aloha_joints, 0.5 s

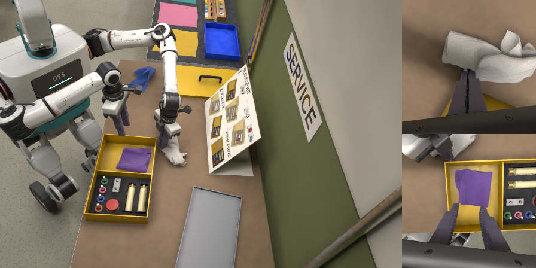R joints 109 4 -81 80 -78 98 -132, 442 56 187, 11 7 -99, 50 -86 0, 41. L joints 115 34 -125 86 -62 70 117, 516 196 22, -3 -10 -99, 97 -22 -1, 2. Torso joints 239. Base. Camera 1078 -420 1131, -34 54 -77, 75 65 13
[2.000, 0.595, -2.181, 1.501, -1.074, 1.215, 2.046, 0.02, 1.909, 0.074, -1.410, 1.402, -1.362, 1.711, -2.297, 0.32, 0.239, 0.000, 0.000, 0.000]

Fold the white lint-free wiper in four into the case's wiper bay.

[2.102, 0.621, -2.127, 1.448, -1.017, 1.383, 1.962, 0.00, 1.924, 0.039, -1.418, 1.298, -1.312, 1.762, -2.151, 0.32, 0.239, 0.000, 0.000, 0.000]
